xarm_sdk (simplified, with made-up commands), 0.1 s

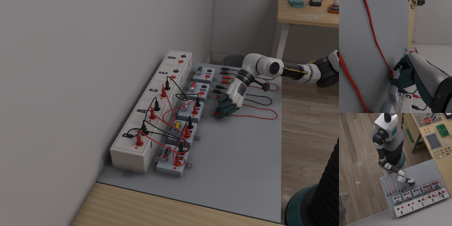R 585 -313 838, 65 -28 -71, 39 92 0, 13, tips 15 27 125, 15 67 126, 7 44 75, -10 40 66, -21 39 60. Base. Camera 1049 501 1576, -24 -74 -63, -95 33 -2
arm.set_servo_cartesian([584.9, -312.7, 838.0, -179.7, 44.9, 157.5])
arm.set_gripper_position(117)
arm.move_thumb(14.7, 27.0, 124.5)
arm.move_index(15.2, 66.5, 125.6)
arm.move_middle(6.5, 43.9, 74.7)
arm.move_ring(-10.0, 40.4, 65.9)
arm.move_little(-21.0, 38.9, 59.6)
base.move(0.0, 0.0, 0.0)

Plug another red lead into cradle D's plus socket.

arm.set_servo_cartesian([583.7, -312.6, 830.2, -179.7, 44.9, 157.5])
arm.move_thumb(14.8, 26.9, 124.5)
arm.move_index(15.2, 66.7, 125.6)
arm.move_middle(6.5, 43.9, 74.8)
arm.move_ring(-10.0, 40.5, 66.0)
arm.move_little(-20.7, 38.8, 59.6)
base.move(-0.2, -0.1, 0.0)
